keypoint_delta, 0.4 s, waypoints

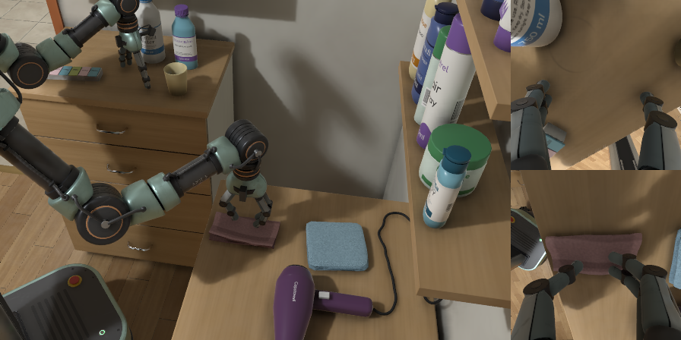R -13 894 778, -1 100 0, 98 0 -18, 37, tips 0 -27 145, 12 26 146, -12 26 146. L -358 841 1314, 0 100 0, 58 0 -81, 126, tips 0 75 145, 12 -74 147, -12 -74 147. Camera 949, 1 69 72, 100 -1 0

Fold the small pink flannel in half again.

R499519496488500504514499496t500493500i500507500m500507500 L500500500500500500500500500
